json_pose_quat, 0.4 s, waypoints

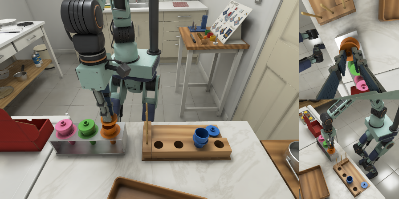R 521 126 171, 1 0 -100, 99 16 1, 17. Camera 852 359 533, -75 -21 -63, -25 97 -2
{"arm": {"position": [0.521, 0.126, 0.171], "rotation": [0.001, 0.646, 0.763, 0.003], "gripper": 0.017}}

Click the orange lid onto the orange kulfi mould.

{"arm": {"position": [0.523, 0.124, 0.168], "rotation": [0.004, 0.646, 0.763, 0.003], "gripper": 0.012}}
